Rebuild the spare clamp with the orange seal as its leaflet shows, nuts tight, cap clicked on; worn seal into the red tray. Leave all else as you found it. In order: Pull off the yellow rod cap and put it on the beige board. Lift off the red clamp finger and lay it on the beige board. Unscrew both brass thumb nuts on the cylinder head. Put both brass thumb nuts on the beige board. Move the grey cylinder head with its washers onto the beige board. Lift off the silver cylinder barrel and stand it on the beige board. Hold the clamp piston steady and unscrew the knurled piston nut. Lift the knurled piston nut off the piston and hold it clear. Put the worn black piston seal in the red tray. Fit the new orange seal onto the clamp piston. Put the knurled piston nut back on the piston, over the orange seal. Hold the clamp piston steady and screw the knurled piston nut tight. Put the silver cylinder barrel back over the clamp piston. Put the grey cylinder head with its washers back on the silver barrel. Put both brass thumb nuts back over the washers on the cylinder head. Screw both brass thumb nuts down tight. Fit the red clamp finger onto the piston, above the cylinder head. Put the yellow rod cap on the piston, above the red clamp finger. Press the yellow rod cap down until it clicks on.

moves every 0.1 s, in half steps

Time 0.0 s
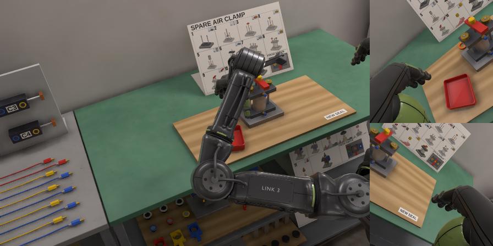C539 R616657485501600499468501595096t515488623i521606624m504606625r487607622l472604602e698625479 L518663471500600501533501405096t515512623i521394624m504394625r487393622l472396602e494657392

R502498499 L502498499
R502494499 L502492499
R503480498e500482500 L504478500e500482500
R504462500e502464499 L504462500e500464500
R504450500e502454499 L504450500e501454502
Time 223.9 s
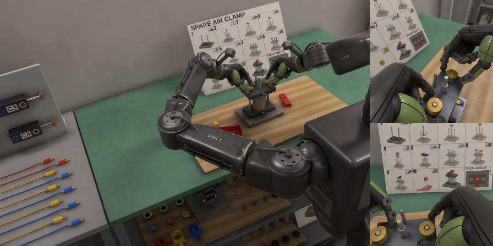C539 R552688531438578500499500600021t515522624i515572625m506543574r490540566l478539559e659650514 L533687526558579481468500405021t515478624i515428626m506456574r490459566l479461560e473658442

L499498491499450502500
L499498491502446501500e478454454
L501498492500446500500
L501496492500448500500
L503498493500450500500e499458482
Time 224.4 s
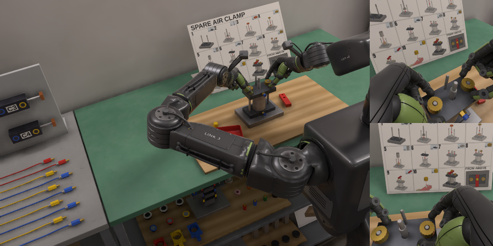C539 R552688531438578500499500600021t515522624i515572625m506543574r490540566l478539559e659650514 L533687525560579510517500401021t515478624i515428626m506456574r490459566l479461560e468646431

L503498493500450500500e500482494
L502498494500448500500e504494506
L501496496503454499500
L503496497503464499500
L503498499500480500500
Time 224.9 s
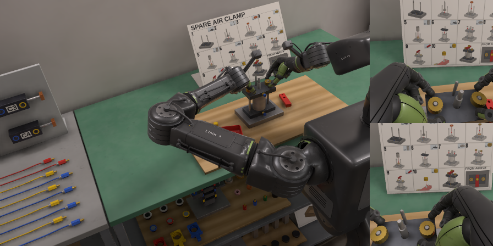C539 R552688531438578500499500600021t515522624i515572625m506543574r490540566l478539559e659650514 L533687525552579533553501415021t515478624i515428626m506456574r490459566l479461560e469644431

hold
hold
hold
hold
L501498498500498500500t500494500i500506500
Lt500490500
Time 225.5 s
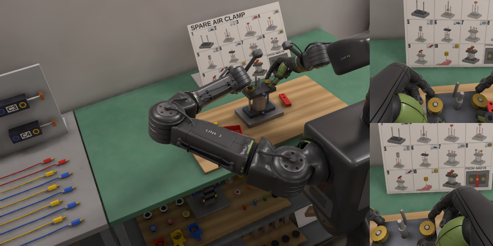C539 R552688531438578500499500600021t515522624i515572625m506543574r490540566l478539559e659650514 L533687525551579534555500417017t515475624i515431626m506456574r490459566l479461560e469644432

Lt500494500i500506500
Lt500496500i500506500
Lt501495498i501507498
Lt501485496i502516495m500500497r500500497l500500498
Lt502476492i504524491l501500497
Lt502476492i504523491m500500497r500500497
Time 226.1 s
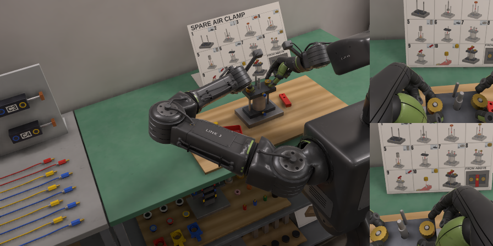C539 R552688531438578500499500600021t515522624i515572625m506543574r490540566l478539559e659650514 L533687525551579534555500417010t515471624i515436625m507456571r490459563l479461557e469644432

Lt502474491i504524491m500500497r500500497l501499497
Lm500500497
Lt502482495i503518494m500500497r500500497l500500498
Lt502480494i503520493m500500497r500500497l500500498
Lt502482494i503518494m500500497l500500498
Lt501489497i502511497m500500497r500499497l500499498
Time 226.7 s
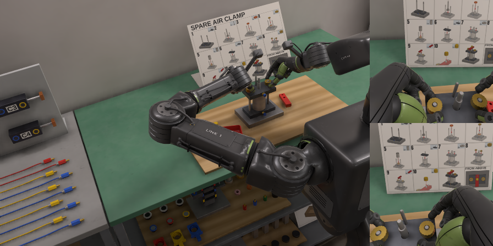C539 R552688531438578500499500600021t515522624i515572625m506543574r490540566l478539559e659650514 L533687525551579534555500417010t515471624i515436625m507456566r491459558l479460553e469644432

Lm500500497l500499498
Lm500500497r499499498
Lm500499498r499499499l500499499
hold
hold
L499498497500506500500
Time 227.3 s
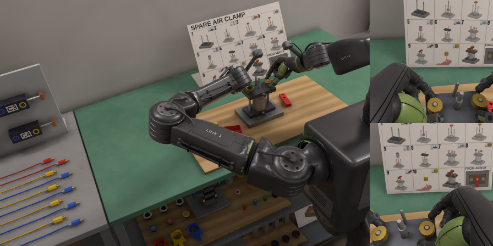C539 R552688531438578500499500600021t515522624i515572625m506543574r490540566l478539559e659650514 L533687525551579534555500416011t515471624i516436625m507455562r490458556l478458551e469644432

L499498497500512500500
L498498499500518500500
L500498500500522500500t501486496i502514496r500499500
L500498500500524500500t500484495i502516495
L500498500500522500500
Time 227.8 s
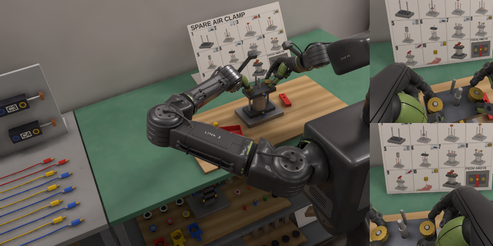C539 R552688531438578500499500600021t515522624i515572625m506543574r490540566l478539559e659650514 L533687525557579523538500408011t516471624i515436625m507455562r490457556l478458551e468644430

L500498500500522500500t500483495i503517495e501496498
L500498500500524500500
L502496501500524500500i503518494
L502496501501524498500t499481494i503519493
L502496501501524498500t499479493i503521492
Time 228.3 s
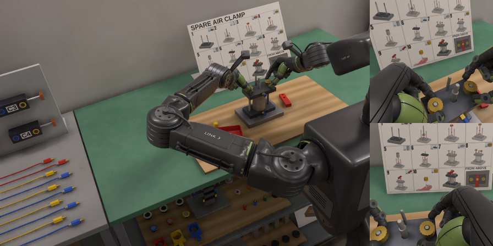C539 R552688531438578500499500600021t515522624i515572625m506543574r490540566l478539559e659650514 L533687525561579511518500402010t517471624i516437625m507455562r490457556l478458551e468645430

L501496498500522500500t499476491i504523491
L503496499500522500500t499474491i504524491
L503496499500524500500
L503498497500518500500
L503498497502512501500
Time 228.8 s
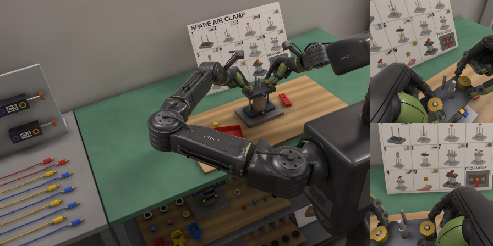C539 R552688532438578500499500600021t515522624i515572625m506543574r490540566l478539559e659650514 L534687525562579500500500400010t518470624i515436625m507455562r490457556l478458551e468651433

L501498498500510500500t497475491i505526490
L496498499500508500500
L496498499500508500500
L493498501500508500500t499479492i497521491
L490500503500512500500t501483494i495516493
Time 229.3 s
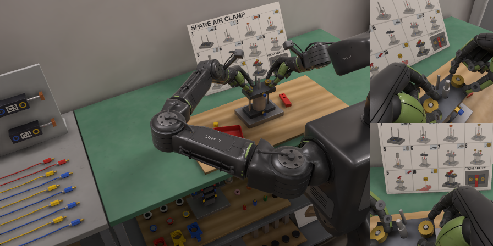C539 R552688531438578500499500600021t515522624i515572625m506543574r490540566l478539559e659650514 L535686525562578494490500400006t514468624i518440625m507455562r490457556l478458551e469653435

L488502504499518502500t503485495i497514494
L484502502499522502500t503488496i501512496
L484502502499522502500t502489496i501510496
L486502503500520500500t501488496i501510497e513508522
L487502501500520500500t500486496i501512496
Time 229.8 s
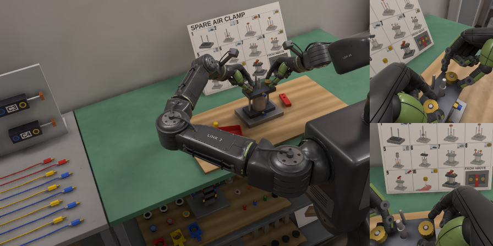C539 R552688532438578500499500600021t515522624i515572625m506543574r490540566l478539559e658649514 L535686525559578481470500405007t517469624i517439625m507455562r490457556l478458551e471657440

L487500501501520503500t500480493i502518493
L488500504501520503500t500477491i503521491
L488500504499518502500t498477491i503522491
L487500501499512502500t497479492i503521492
Lt496478491i503522491
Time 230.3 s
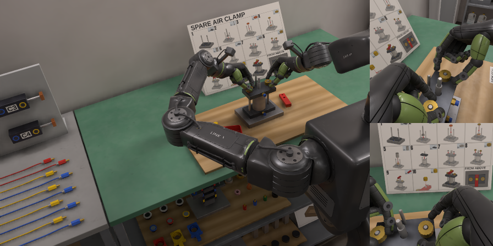C539 R552688531438578500499500600021t515522624i515572625m506543574r490540566l478539559e658649514 L535686525555579472455501411005t520467624i516440625m507455562r490457556l478458551e475659445

L484500502499500502500
Lt495482493i503518493
Lt495486495i503514495
L496500499500500500500t494489496i502511496
Li502512496
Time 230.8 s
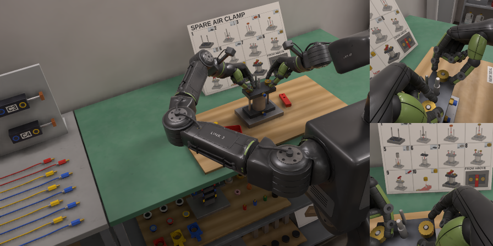C539 R552688531438578500499500600021t515522624i515572625m506543574r490540566l478539559e658649514 L536686524555578471453501412002t517465623i517443624m507455562r490457556l478458551e476659446

Lt496488496
L493500501
L501498498500500500500
hold
hold
